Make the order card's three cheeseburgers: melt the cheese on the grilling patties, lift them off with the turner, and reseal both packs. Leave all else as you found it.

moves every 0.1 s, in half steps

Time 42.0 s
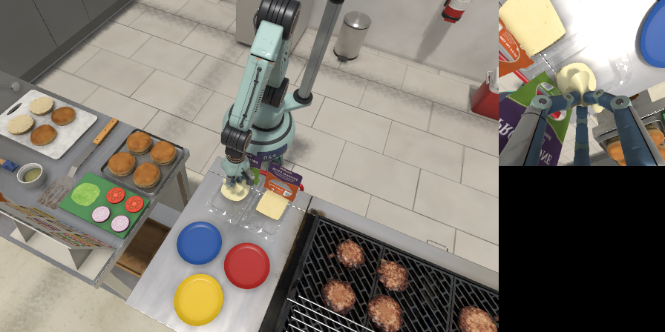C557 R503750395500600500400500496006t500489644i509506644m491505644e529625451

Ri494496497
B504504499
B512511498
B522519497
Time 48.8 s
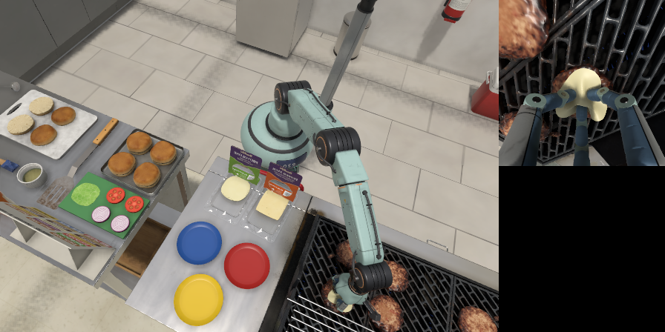C557 R591766301500600499400500498023t500480645i517510645m484509645e574677382

Rt500490502i509506502m490506503
Rt500492502i508505502m491506503
Rt500496501i504502501m495503501
Rt500504499i497497499m503498499
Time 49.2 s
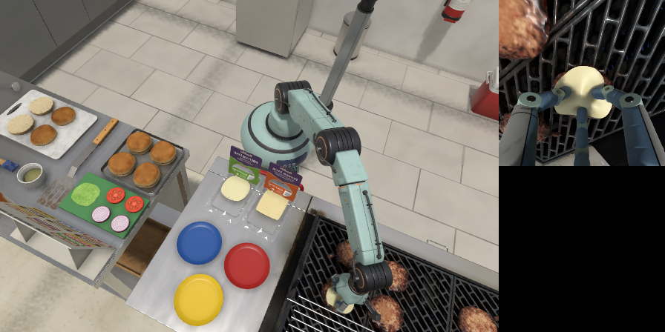C557 R591766301500600499400500498034t500473646i521513646m480512645e574677382

Rt500509498i491494497m509495497
Rt500510497i490493496m510494496
hold
Ri495497498m505496498
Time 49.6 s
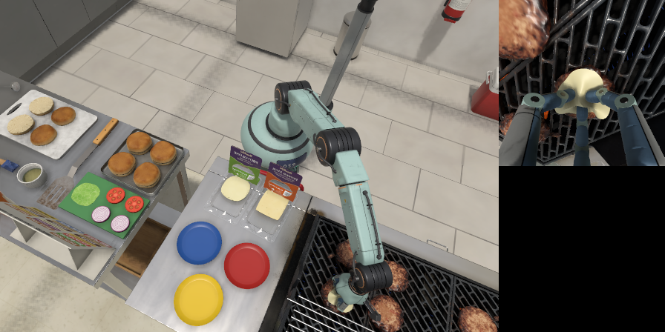C557 R591766301500600499400500498016t500480644i513507642m488507642e574677382

R497500499t500504499i497499500
R497486499t500500501i502501501m498501501
R498466501t500493501i509505503m490506503
R499438506t500488502i514508503m485509504
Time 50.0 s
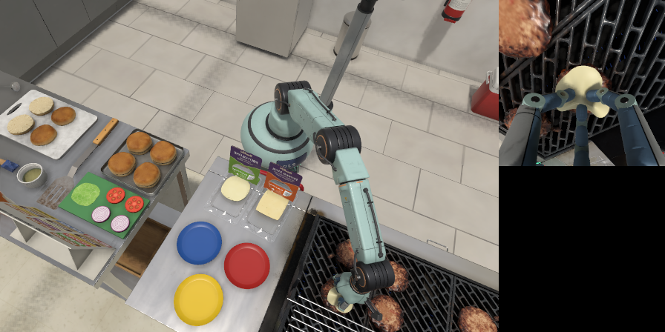C557 R591761301500600500400500498023t500478645i516509644m484509644e573676383

R497420514t500489501i513508503m487508503
R490430544
R480458577
R475478599i501501500
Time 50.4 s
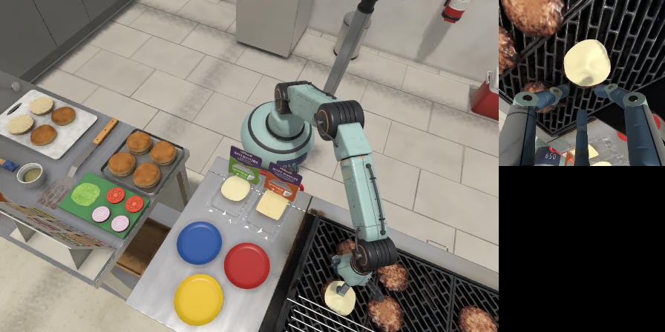C557 R588749312500600499400500498045t500469646i527516646m474515646e571660392

R474492604
R470500602
R467502600503502501500
R458502598
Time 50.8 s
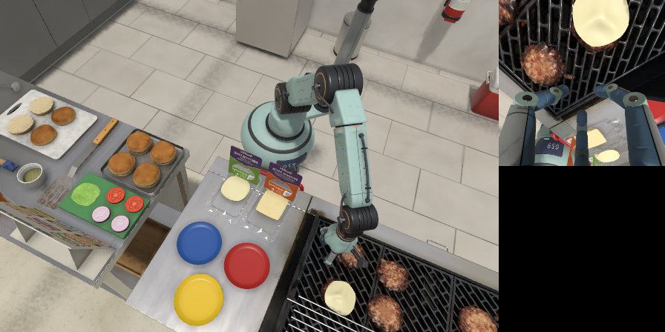C557 R581748334500600499400500499045t500469646i526516646m474515646e568643408

R451502593
R441502590
R436502586
R431502582503502501500
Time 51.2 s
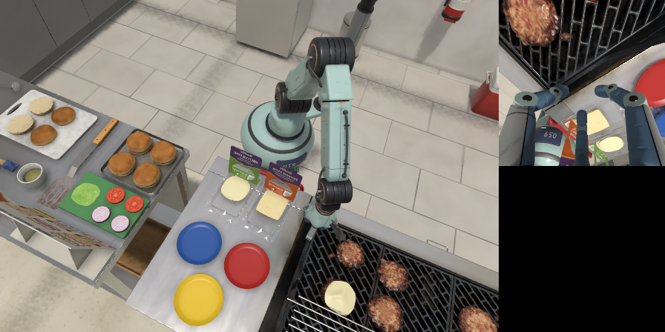C557 R568749354500600499400500499045t500469646i526516646m474515646e562633421

R426502578
R426500574
R423502573
R422502574
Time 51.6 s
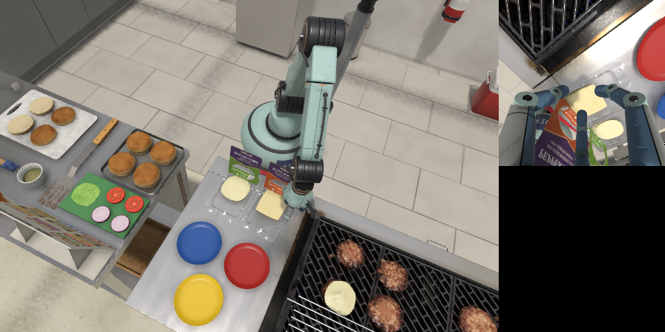C557 R551749370500600500400500500045t500469646i526516646m474515646e557628433

R425502572501502502500
R440500558
R457500540
R475502521
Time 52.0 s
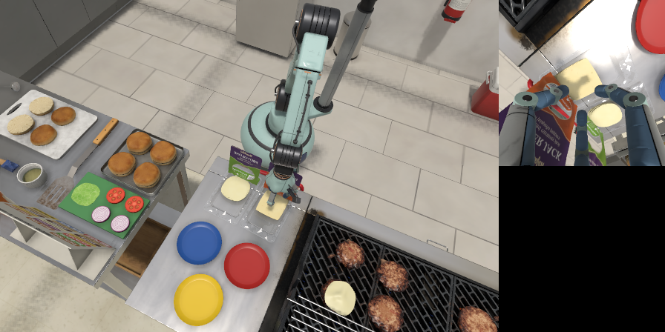C557 R539749381500600499400500501045t500469646i526516646m474515646e554625441

R491502508
R498500501
R500500500500500500500
R500500500
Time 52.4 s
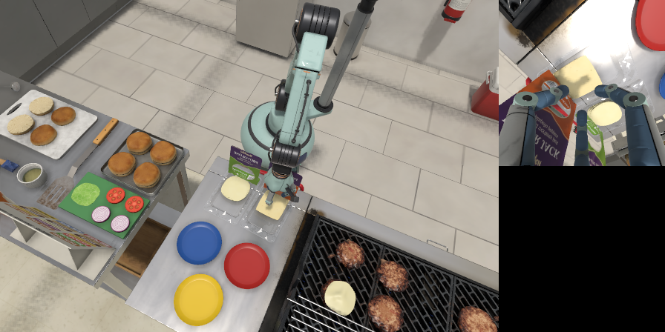C557 R539749381500600500400500501045t500469646i526516646m474515646e554625442

hold
R500506500
R502534503
R506568506
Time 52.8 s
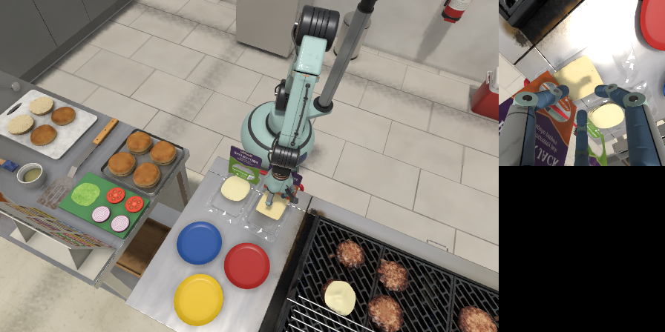C557 R539754382500600500400500501045t500469646i526516646m474515646e553625440

R507588507
R506590506
R503574505
R501550502
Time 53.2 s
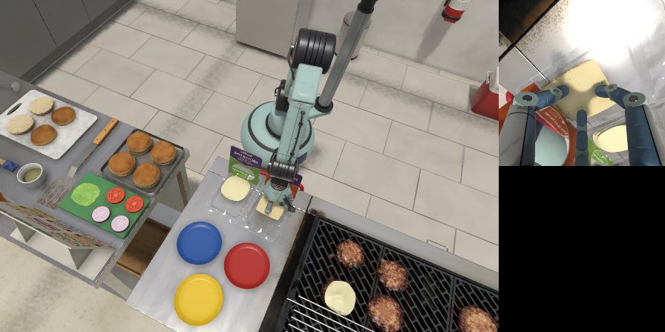C557 R540771383500600500400500501045t500469646i526516646m474515646e551631425

R500526500
Rt500500501
Rt500499501
Rt500503499i496497499m504498499
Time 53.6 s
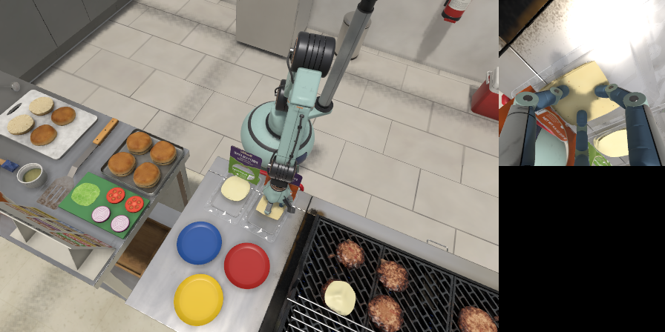C557 R540773383500600500400500501045t500469646i526516646m474515646e550633422

Rt500507498i491494497m509495498
Rt500508498i489493497m511494497
hold
Rt500507498i493496498m508495497
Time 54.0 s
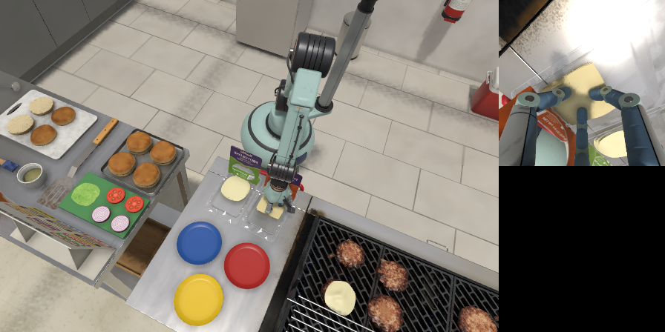C557 R540773383500600500400500501030t500474645i518510644m482511644e550633422

Rt500507498i495497498m506496498
Ri495497498
Rt500506499m503498500
Ri496498499
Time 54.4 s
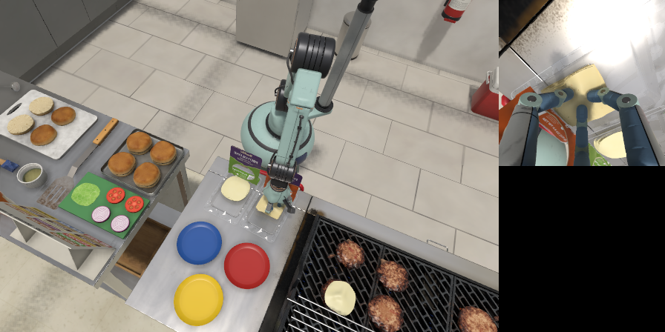C557 R540773383500600500400500501021t500478644i514509642m486508642e550633422

Rt500505499m502499500
Rt500505499i497498500m503498500
R500500500t500505499
Rt500505499i497497499
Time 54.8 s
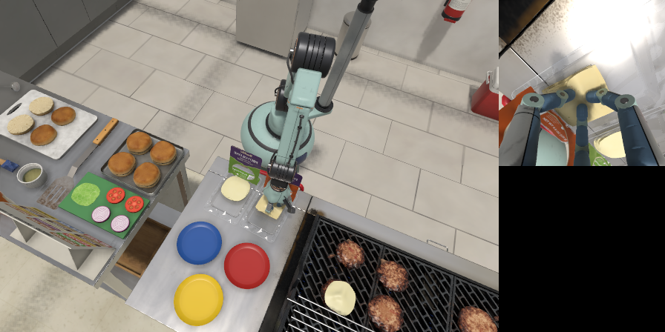C557 R540773383500600500400500501016t500481644i513508643m488507643e550633422

Rt500505499i496497499m503498499
Rt500504499m503498499
R498498501t500504499
R497482499t500504499i497498499m502499499
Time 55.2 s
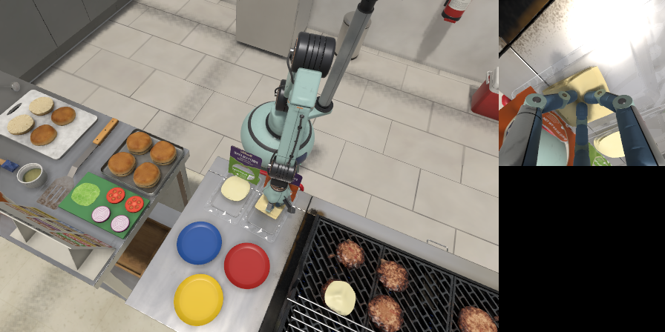C557 R540773383500600500400500501010t500484644i510507643m490505642e550633422

R496460498i497498499m502499500
R494432490t500502500i497498499
R489416483t500502500m502499500
R489418483t500497504i504502505m496502505
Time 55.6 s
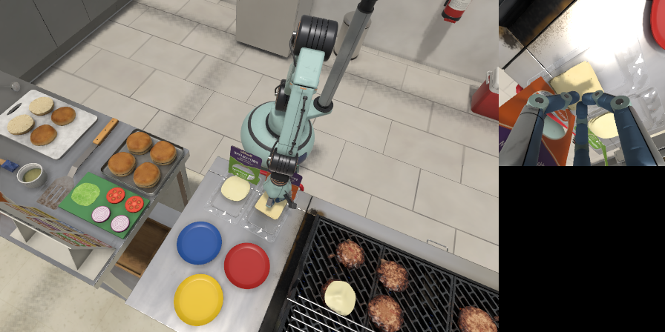C557 R538757380500600499400500501004t500487643i507504642m492504642e552628433

R490430485t500498504m497502505
R494460490t500499503i503501504m498501504
Rt500504501i498499501m503499501
Rt500505500i496498500m505497500
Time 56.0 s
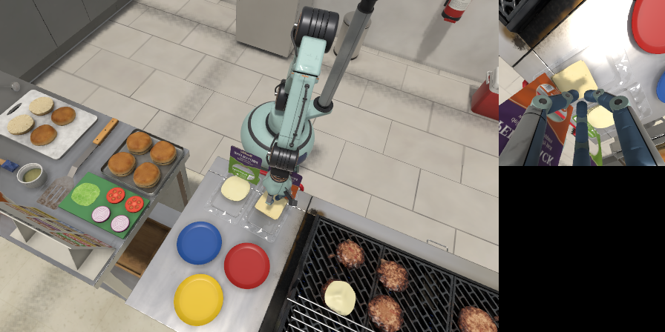C557 R537750379500600500400500501008t500487647i510506646m490506647e553626439

Rt500506500i496498500m505497500
Rt500506500i496498500m505497500
R501500502t500499500i503501500m498501500
R505496511t500484499i514508500m485509499
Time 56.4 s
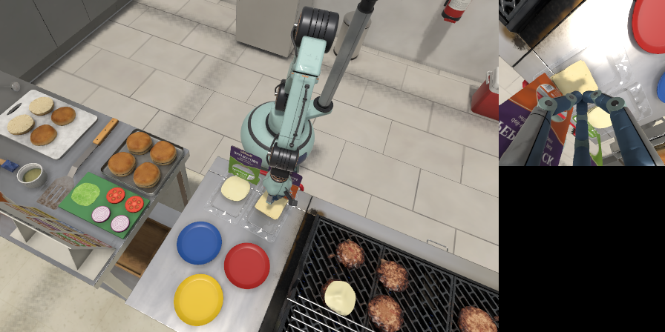C557 R538750379500600500400500501003t500490647i509505647m493504647e553626439

R512492523t500481500i519511500m480511499
R511492521t500481500
hold
R501500502
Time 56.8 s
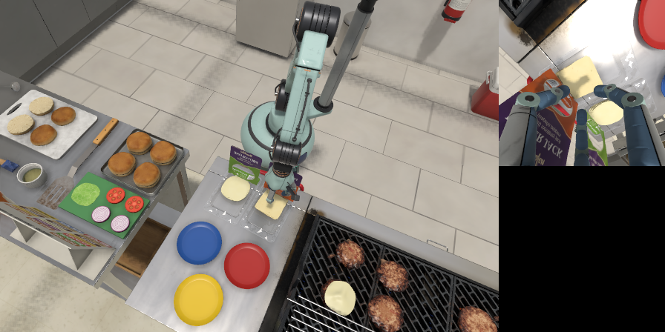C557 R539749383500600500400500501044t500470647i526515647m474515647e554624443

R500500500m498501500
hold
hold
hold
